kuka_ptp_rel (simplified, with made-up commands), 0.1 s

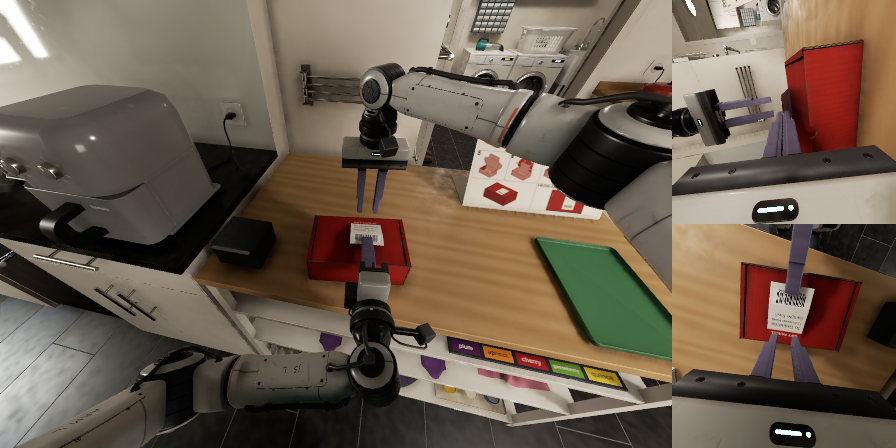R joints 97 11 -94 58 98 -92 -129, 574 -78 1005, 0 0 -100, 8 100 0, 26. L joints 32 4 -82 107 -48 -89 -15, 479 -70 978, 99 -7 -14, -14 1 -99, 0. Torso joints 392. Base. Head 0 45. Camera 152 0 1364, 71 0 -70, 0 -100 0

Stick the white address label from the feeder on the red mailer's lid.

R: PTP_REL {A1 -0.93, A2 0.23, A3 -0.33, A4 0.59, A5 -0.54, A6 0.97, A7 0.32}
L: PTP_REL {A1 0.00, A2 0.25, A3 -0.77, A4 -0.64, A5 -0.21, A6 0.02, A7 1.16}
